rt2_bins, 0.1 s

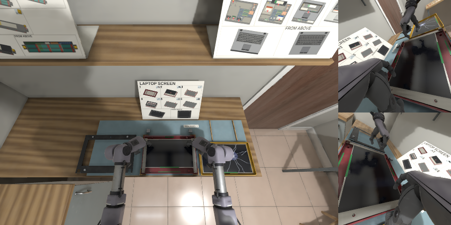R 379 -159 65, 1 10 -99, 65 76 8, 38, tips 15 10 115, 24 83 117, 5 43 74, -11 40 66, -27 37 59. L 379 159 65, -1 -11 -99, -64 76 -7, 38, tips 15 -10 116, 24 -83 117, 5 -43 74, -11 -40 66, -27 -38 59. Base. Head 0 64. Camera 222 0 917, 43 0 -90, 0 -100 0

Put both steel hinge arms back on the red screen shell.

0 128 129 127 129 127 133 157 128 129 126 128 126 126 128 128 128 128 128 128 128 128 128 128 128 128 128 128 128 153 128 128 128 128 128 128 128 128 128 128 128 128 128 128 128 128 128 128 128 128
